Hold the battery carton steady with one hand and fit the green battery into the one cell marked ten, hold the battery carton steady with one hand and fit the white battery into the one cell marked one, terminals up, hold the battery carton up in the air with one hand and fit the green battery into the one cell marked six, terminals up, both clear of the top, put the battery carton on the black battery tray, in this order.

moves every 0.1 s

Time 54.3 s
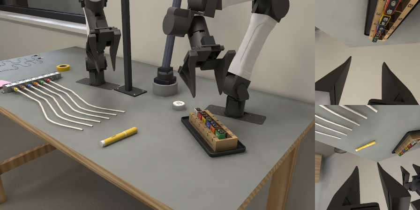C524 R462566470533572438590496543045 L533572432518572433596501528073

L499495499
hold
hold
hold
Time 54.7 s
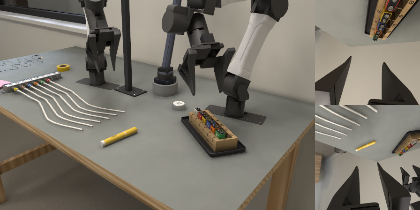C524 R462566470533572438590496543045 L533571432519572433596501528073

hold
hold
hold
hold
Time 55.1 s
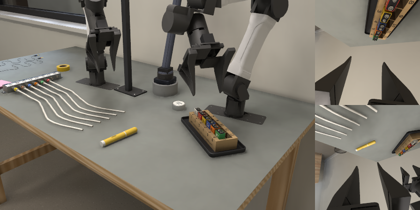C524 R462566470533572438590496543045 L533571432519572433596501528073

hold
hold
hold
hold
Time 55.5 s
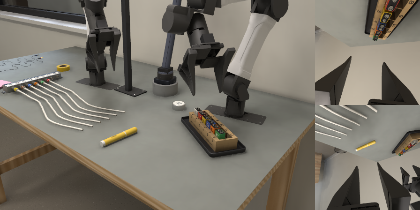C524 R462566470533572438590496543045 L533571432519572433596501528073

done
